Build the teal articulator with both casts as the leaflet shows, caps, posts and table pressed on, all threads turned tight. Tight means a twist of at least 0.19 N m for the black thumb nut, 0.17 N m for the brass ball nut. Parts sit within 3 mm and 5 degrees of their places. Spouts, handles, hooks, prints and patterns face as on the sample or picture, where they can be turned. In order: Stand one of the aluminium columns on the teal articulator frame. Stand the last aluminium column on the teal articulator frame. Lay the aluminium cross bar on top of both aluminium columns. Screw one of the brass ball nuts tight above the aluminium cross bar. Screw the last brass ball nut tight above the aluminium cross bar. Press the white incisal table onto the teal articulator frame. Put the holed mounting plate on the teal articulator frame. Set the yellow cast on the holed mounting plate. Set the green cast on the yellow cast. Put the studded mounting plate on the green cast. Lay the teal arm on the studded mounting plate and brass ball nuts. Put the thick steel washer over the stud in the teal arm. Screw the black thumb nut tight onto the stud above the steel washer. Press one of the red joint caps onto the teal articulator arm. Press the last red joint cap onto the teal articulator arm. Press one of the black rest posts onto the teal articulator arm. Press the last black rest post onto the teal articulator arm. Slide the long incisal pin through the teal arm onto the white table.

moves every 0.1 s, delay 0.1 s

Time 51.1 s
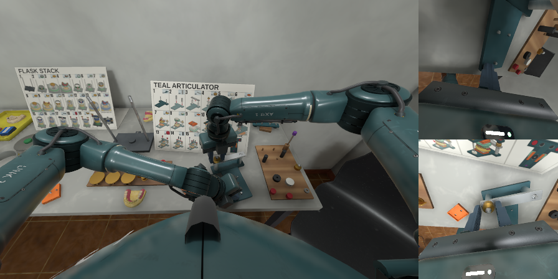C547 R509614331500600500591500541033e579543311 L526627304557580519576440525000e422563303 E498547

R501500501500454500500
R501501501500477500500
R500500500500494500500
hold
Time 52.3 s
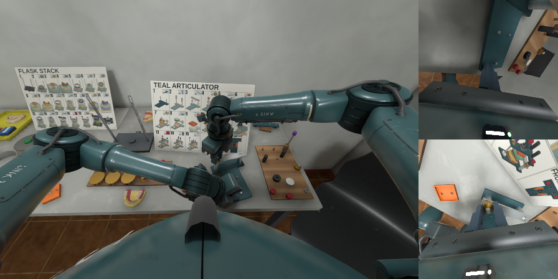C547 R509614331500600500568500574023e579543311 L526627304557580519576440525000e422563303 E498547

R500500500500558500500
R500500500500559501500
R500500500500558501500e500500500
R500500500500557501500
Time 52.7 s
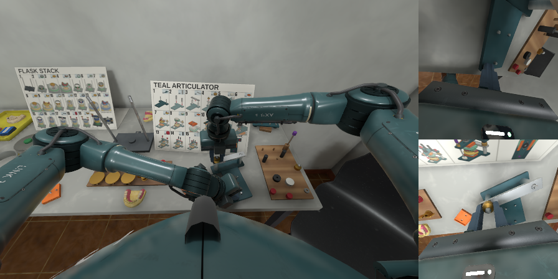C547 R509614331500600500600500499023e579544311 L526627304557580519576440525000e422563303 E498547

R500500500500558501500
R500500500500558501500
R500500500500559501500
R500500500500558501500
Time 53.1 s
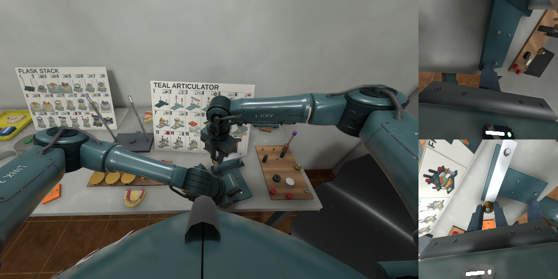C547 R509614331501600500567499426023e579545311 L526627304557580518576440525000e422564303 E498547

R500500500500558501500
R500500500500559501500
R500500500500558501500
R500500500500558500500e500501500
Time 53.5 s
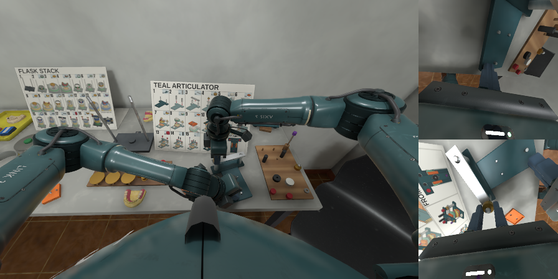C547 R509614331500600499489499401023e580547310 L526627304557580519576440525000e422564303 E498547

R500500500500558500500
R500500500500558500500
R500500500500558500500
R500500500500558500500
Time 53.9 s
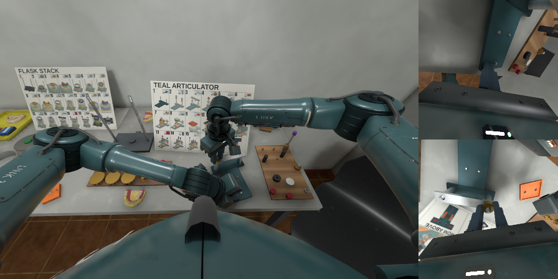C547 R509614331500600500419500441023e580548310 L526627304557580519576440525000e422563303 E498547

R500500500500559500500
R500500500500558501500
R500500500500558501500e502502499
R500500500500559501500
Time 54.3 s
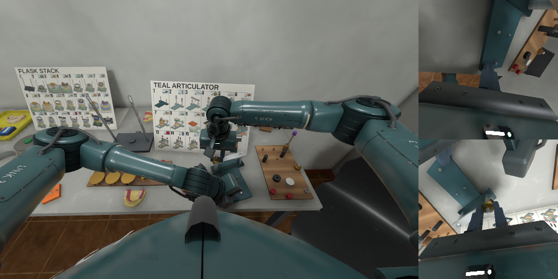C547 R509614331500600500402500520023e580550310 L526627304557580519576440525000e422563303 E498547

R500500500500559501500
R500500500500559501500
R500499500500558501500
R500499500500558501500
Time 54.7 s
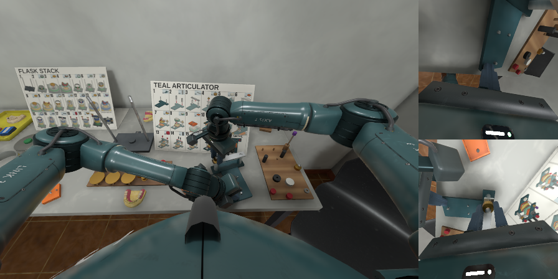C547 R509614331501600500450501587023e580552309 L526627304557580518576440525000e422564303 E498547

R500499500500545501500
R500499500500523501500
R500499500500507500500
hold
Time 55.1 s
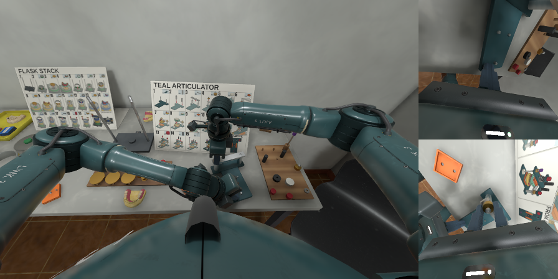C547 R509614331500600500509500600023e580555309 L526627304557580519576440525000e422564303 E498547

hold
R500499500500500500510
hold
hold
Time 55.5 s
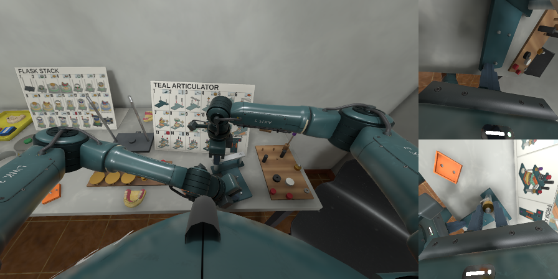C547 R509614331500600500510500599024e580555309 L526627304557580518576440525000e422564303 E498547

hold
R500501500500487500500
R500501500500465500500
R500501500500448500500
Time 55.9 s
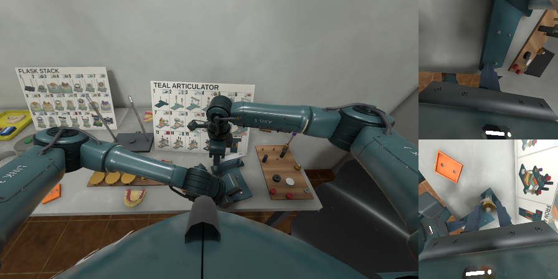C547 R509614331500600500504500600033e580554309 L526627304557580519576440525000e422564303 E498547

R501500501500443500500
R501500501500442500500
R501500501500442500500e500491502
R500500500500442500500
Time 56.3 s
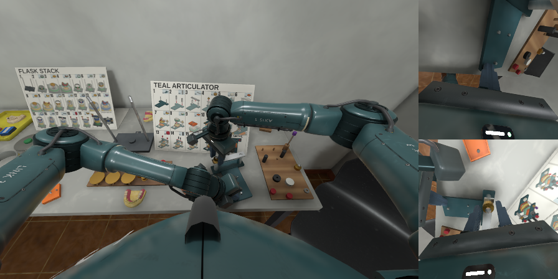C547 R509614331500600499433501574033e580552309 L526627304557580519576440525000e422564303 E498547

R500500500501442500500
R500500500501441500500
R500500500500442500500
R500501500500442500500
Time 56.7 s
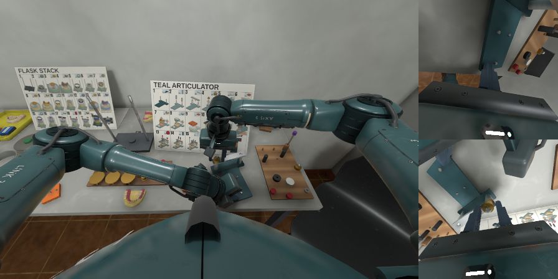C547 R509614331500600500400500499033e580549310 L526627304557580519576440525000e422563303 E498547

R500501501500442500500
R501500501500442500500
R500500500500443500500
R500500500500442500500
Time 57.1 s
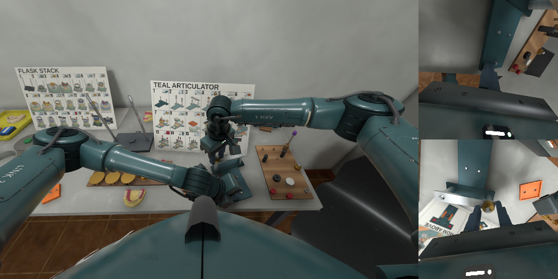C547 R509614331500600500434500425033e580548310 L526627304557580519576440525000e422563303 E498547

R500500500500442500500
R501500501500442500500
R501500500500442500500e499493501
R500500500500442500500
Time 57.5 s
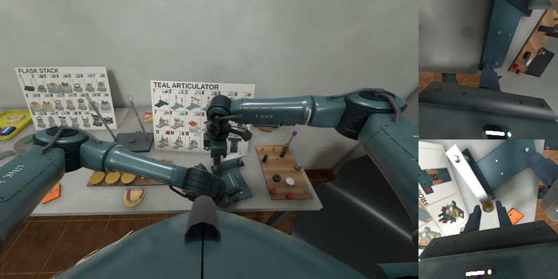C547 R509614331500600499511499401033e580546311 L526627304557580519576440525000e422563303 E498547

R500500500500442500500
R500501501500442500500
R501501501500442500500
R500500500500441500500
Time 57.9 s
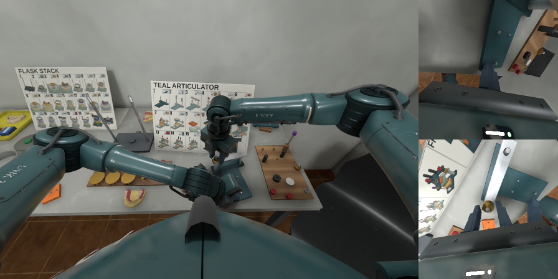C547 R509614331500600499581500441033e579544311 L526627304557580519576440525000e422564303 E498547

R500500500500442500500
R500500500500442500500
R500500501500442500500
R500500501500442500500
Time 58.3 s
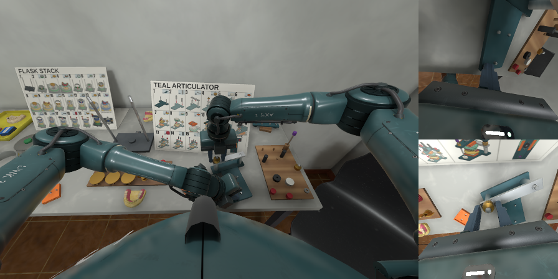C547 R509614331500600499598500521033e579544311 L526627304557580519576440525000e422563303 E498547

R500500500501442500500
R501500500501454500500
R501500500500477500500
hold
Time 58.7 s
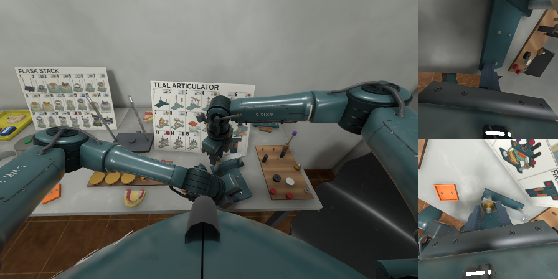C547 R509614331500600500555500584033e579543311 L526627304557580519576440525000e422563303 E498547

hold
R500501500500500500494
hold
R500501501500500500494
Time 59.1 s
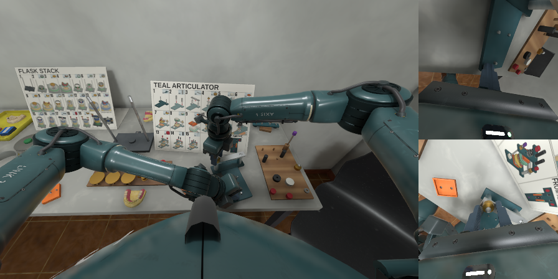C547 R509614331500600500550500587029e579543311 L526627304557580519576440525000e422563303 E498547

hold
R500500500500500500494
hold
hold
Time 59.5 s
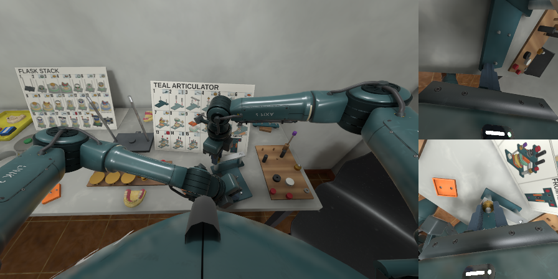C547 R509614331500600500550500587023e579543311 L526627304557580519576440525000e422563303 E498547

R500500500500500500504
R500501500
R500503500
R500505500500513500500e500499500
R500505500500535500500
R500505500500551500500
R500505500499557500500
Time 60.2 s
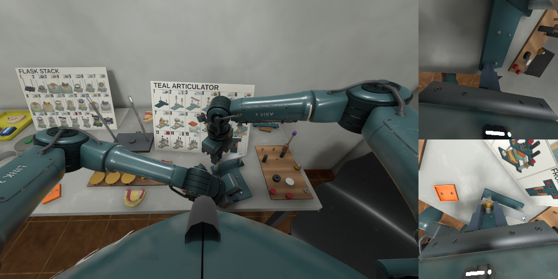C547 R509614331500600500568500574023e579543311 L526627305557580519577440525000e422564303 E498547

R500505500499558501500
R500505500500559501500
R500505500500559501500
R500504500499559500500
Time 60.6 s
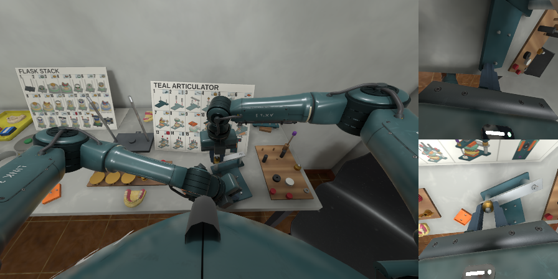C547 R509614331500600500600500501023e579544311 L526627305557580519576440525000e422564303 E498547

R500504500499559501500
R500504500500559501500e499503500
R500504500500559500500e499503500
R500504500499559500500e499503500
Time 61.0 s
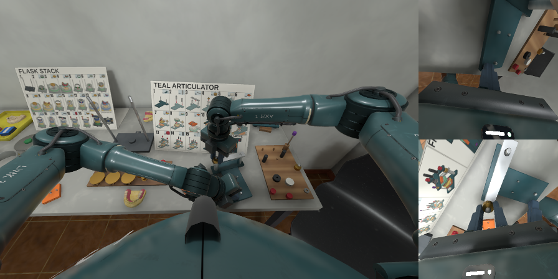C547 R509614331500600500568500426023e579545311 L526627305557580519576440525000e422564303 E498547

R500504500499558501500
R500504500500559501500
R500504500500560500500
R500504500499559500500
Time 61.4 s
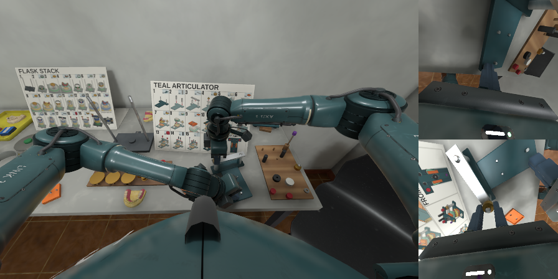C547 R509614331500600500490500400023e580546311 L526627305557580519576440525000e422564303 E498547

R500504500499559500500
R500504500499559500500
R500504500500559501500
R500504500500559501500
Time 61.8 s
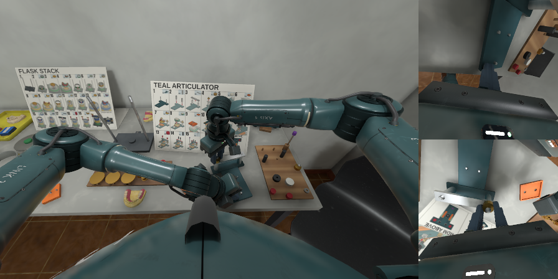C547 R509614332500600500419500441023e580549310 L526627305557580519576440525000e422564303 E498547

R500504500499559501500
R500504500499558500500
R500504500499559500500e500505499
R500504500499560500500e500505499
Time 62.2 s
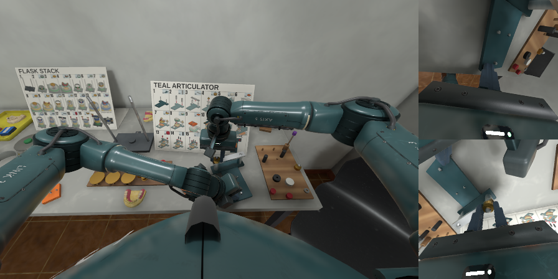C547 R509614332500600500402500519023e580551310 L526627305557580519576440525000e422564303 E498547

R500503500500560501500e500505499
R500503500500560500504
R500502500500548500500
R500502500499526500500
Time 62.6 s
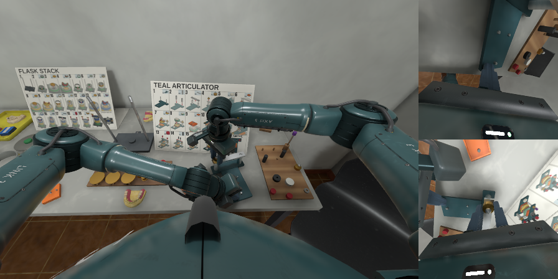C547 R509615331500600500448500585024e580553309 L526627304557580519576440525000e422564303 E498547

hold
hold
hold
hold
R501502500500524500500
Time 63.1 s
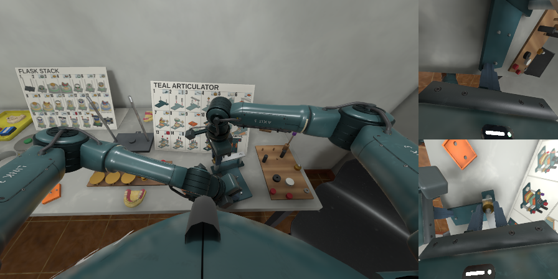C547 R509615331500600500468500595023e580554309 L526627304557580519576440525000e422564303 E498547

R501502500500544500500
R501502500500536500500
R501501500499515500500
hold
